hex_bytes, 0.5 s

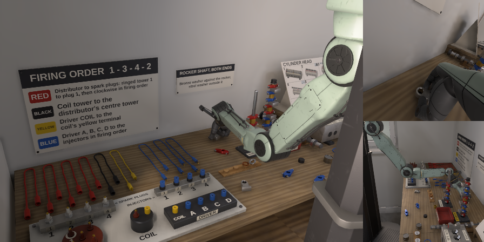R 183 697 1349, -27 94 22, 63 0 78, 11, tips 22 34 129, 24 75 131, 8 53 89, -13 48 80. Base. Camera 1501, 1 41 91, 100 -2 0

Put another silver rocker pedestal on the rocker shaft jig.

81A8007BE800800800FFF80885A7E48107997D48018007AD8008017BA800800800
